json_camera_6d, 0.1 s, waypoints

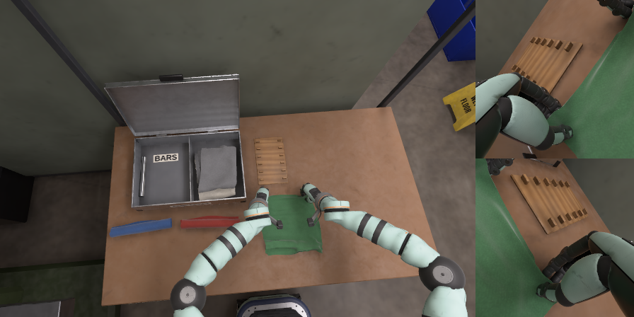R 257 144 1037, 0 35 94, -38 -87 32, 9, tips 13 28 105, 18 50 106, 3 50 106. L 92 157 1031, 0 35 94, -20 92 -34, 11, tips 13 -27 104, 18 -51 106, 3 -50 105. Base. Camera 1891, 0 -35 -94
{"right": {"position": [0.257, 0.144, 1.037], "rotation": [-0.927, 0.351, -0.134, -0.376, -0.870, 0.319], "gripper": 0.009, "thumb": [0.013, 0.028, 0.105], "index": [0.018, 0.050, 0.106], "middle": [0.003, 0.050, 0.106]}, "left": {"position": [0.092, 0.157, 1.031], "rotation": [0.981, 0.183, -0.069, -0.196, 0.919, -0.343], "gripper": 0.011, "thumb": [0.013, -0.027, 0.104], "index": [0.018, -0.051, 0.106], "middle": [0.003, -0.050, 0.105]}, "base": [0.000, 0.000, 0.000]}

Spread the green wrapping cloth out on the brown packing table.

{"right": {"position": [0.256, 0.143, 1.036], "rotation": [-0.925, 0.356, -0.137, -0.381, -0.867, 0.321], "gripper": 0.027, "thumb": [0.013, 0.020, 0.104], "index": [0.018, 0.060, 0.105], "middle": [0.003, 0.059, 0.105]}, "left": {"position": [0.092, 0.155, 1.030], "rotation": [0.979, 0.191, -0.071, -0.204, 0.917, -0.343], "gripper": 0.027, "thumb": [0.013, -0.019, 0.104], "index": [0.018, -0.059, 0.106], "middle": [0.003, -0.059, 0.105]}, "base": [0.000, 0.000, 0.000]}
